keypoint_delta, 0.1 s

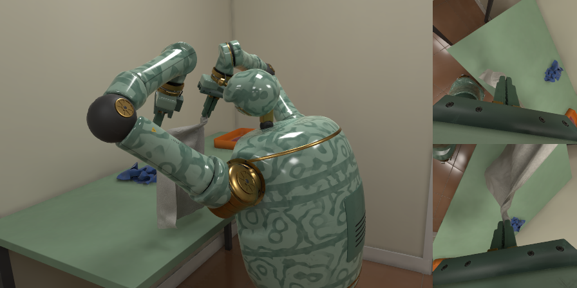R -42 205 1248, -41 88 26, -89 -31 -35, 2. L -177 207 1021, -40 88 25, -9 -31 95, 2. Base. Camera 548, -1 24 97, 100 5 0

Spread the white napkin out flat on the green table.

R500501499498498499506501501 L501501499501501494500498502 B500500500
